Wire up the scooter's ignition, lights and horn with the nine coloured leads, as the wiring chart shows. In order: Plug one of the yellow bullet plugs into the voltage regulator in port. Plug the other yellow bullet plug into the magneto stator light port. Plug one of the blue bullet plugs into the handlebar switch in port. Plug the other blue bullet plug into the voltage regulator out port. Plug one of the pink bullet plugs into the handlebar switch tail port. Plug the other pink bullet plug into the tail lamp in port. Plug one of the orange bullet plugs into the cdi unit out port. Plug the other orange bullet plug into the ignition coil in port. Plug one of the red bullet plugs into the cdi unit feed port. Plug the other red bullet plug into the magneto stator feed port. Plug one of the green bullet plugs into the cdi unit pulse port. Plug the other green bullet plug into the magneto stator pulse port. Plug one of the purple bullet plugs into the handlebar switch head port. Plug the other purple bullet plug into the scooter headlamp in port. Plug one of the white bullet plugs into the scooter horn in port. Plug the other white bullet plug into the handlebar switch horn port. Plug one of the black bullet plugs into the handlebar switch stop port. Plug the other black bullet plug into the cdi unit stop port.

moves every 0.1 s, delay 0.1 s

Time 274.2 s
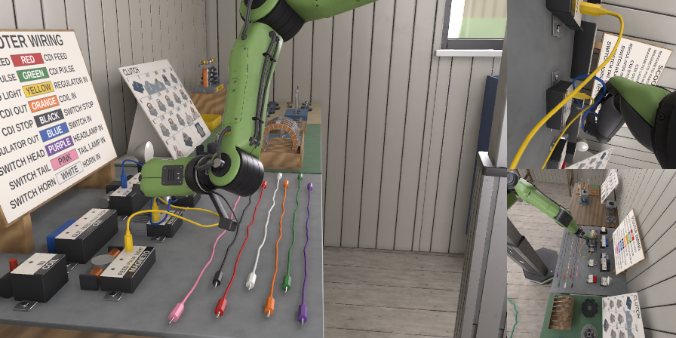C517 R454575461473541587404486477001t518535606i519557608m507545564r490543557e507493459

hold
hold
hold
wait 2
R500497500
R500491500e500492500
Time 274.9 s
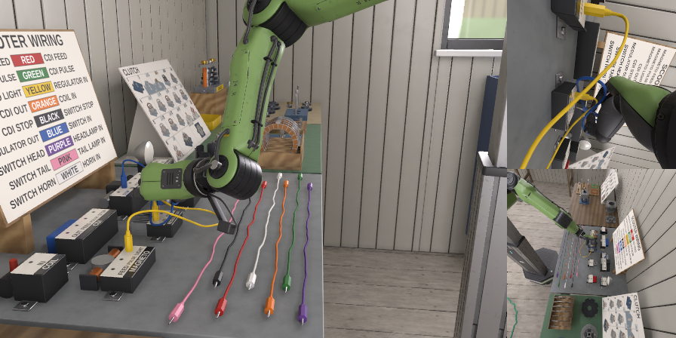C517 R454576461475542587403487478001t518535606i519557608m507545564r490543557e508495460

R500482500e500484500
R500475500e500477500
R501473500e499475499
R501474500e499476500
R500479501e501479501
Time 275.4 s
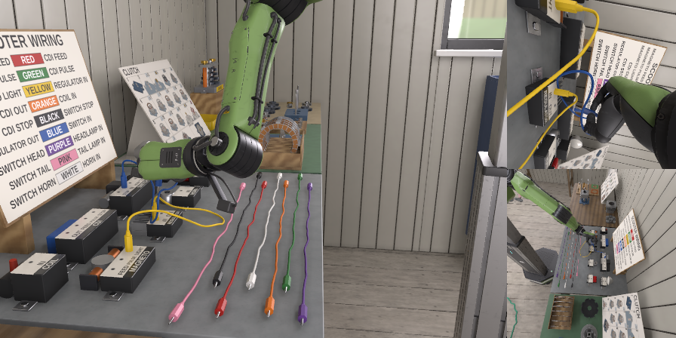C517 R454565461474541587403486478001t518535606i519557608m507545564r490543557e508486460

R500488501e501488501
R500496500
hold
hold
hold
